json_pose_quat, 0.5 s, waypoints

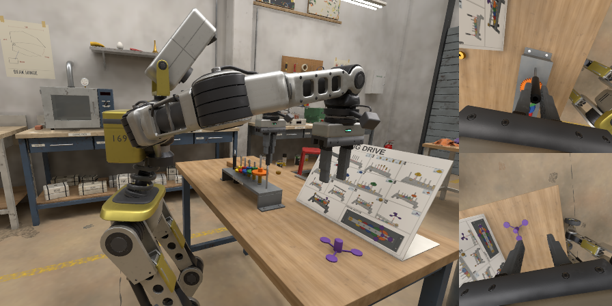R 500 -322 246, 0 0 -100, -93 -37 0, 43. L 434 57 223, 0 0 -100, -93 -37 0, 17. Base. Camera 232 -822 407, 5 97 -22, 100 -5 2
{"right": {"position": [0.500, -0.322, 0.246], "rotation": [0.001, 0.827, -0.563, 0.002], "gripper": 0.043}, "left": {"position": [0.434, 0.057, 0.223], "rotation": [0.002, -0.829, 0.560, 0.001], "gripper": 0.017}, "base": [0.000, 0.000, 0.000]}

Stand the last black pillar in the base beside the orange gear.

{"left": {"position": [0.435, 0.057, 0.181], "rotation": [0.003, -0.828, 0.560, 0.001], "gripper": 0.000}}
